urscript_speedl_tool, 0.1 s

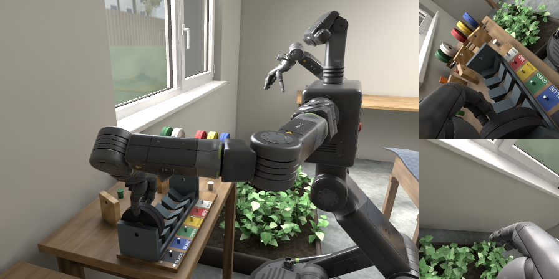R 354 229 1513, 0 100 0, -62 0 79, 96, tips 15 -12 123, 21 106 124, 4 106 125, -13 107 122, -28 104 102. L -164 383 596, -16 98 8, -30 3 -95, 25, tips 15 -27 124, 24 -67 125, 6 -67 125, -10 -43 56, -22 -42 51. Base. Camera 534, 0 33 94, 100 -1 0

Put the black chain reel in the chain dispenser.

speedl(in_tool([0.000, 0.000, 0.000, 0.00, 0.00, 0.00]), a=5) # right
rq_move(0) # right
set_thumb([0.000, 0.000, 0.000]) # right
set_index([0.000, 0.000, 0.000]) # right
set_middle([0.000, 0.000, 0.000]) # right
set_ring([0.000, 0.000, 0.000]) # right
set_little([0.000, 0.000, 0.000]) # right
speedl(in_tool([0.012, -0.001, 0.018, 0.00, 0.00, 0.00]), a=5) # left
rq_move(227) # left
set_thumb([0.000, 0.000, 0.000]) # left
set_index([0.000, 0.000, 0.000]) # left
set_middle([0.000, 0.000, 0.000]) # left
set_ring([0.000, 0.000, 0.000]) # left
set_little([0.000, 0.000, 0.000]) # left
set_base([0.000, 0.000, 0.00])
